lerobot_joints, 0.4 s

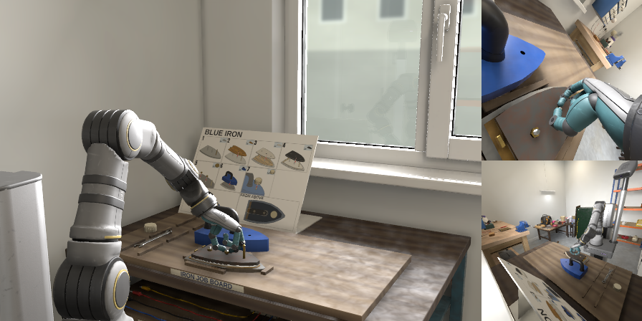R joints -14 17 -7 105 -40 63 108, 476 -45 41, 0 1 -100, 18 -98 -1, 2, tips 17 27 90, 17 46 92, 6 37 53. Torso joints 422. Base. Camera -578 -574 498, 89 42 -19, 42 -91 -1
{"j1.pos": -14.4, "j2.pos": 16.6, "j3.pos": -7.0, "j4.pos": 105.3, "j5.pos": -39.6, "j6.pos": 62.8, "j7.pos": 107.8, "grip.pos": 2, "thumb_x.pos": 16.5, "thumb_y.pos": 27.1, "thumb_z.pos": 89.6, "index_x.pos": 17.3, "index_y.pos": 45.9, "index_z.pos": 92.2, "middle_x.pos": 5.6, "middle_y.pos": 37.4, "middle_z.pos": 52.7, "t1.pos": 422.1, "forward.pos": 0.0, "left.pos": 0.0, "turn_left.pos": 0.0}

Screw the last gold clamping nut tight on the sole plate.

{"j1.pos": -14.5, "j2.pos": 16.7, "j3.pos": -7.0, "j4.pos": 105.4, "j5.pos": -39.6, "j6.pos": 62.9, "j7.pos": 107.8, "grip.pos": 12, "thumb_x.pos": 15.5, "thumb_y.pos": 22.7, "thumb_z.pos": 90.6, "index_x.pos": 17.7, "index_y.pos": 55.8, "index_z.pos": 92.1, "middle_x.pos": 5.6, "middle_y.pos": 36.4, "middle_z.pos": 56.7, "t1.pos": 422.0, "forward.pos": -0.1, "left.pos": -0.1, "turn_left.pos": 0.0}
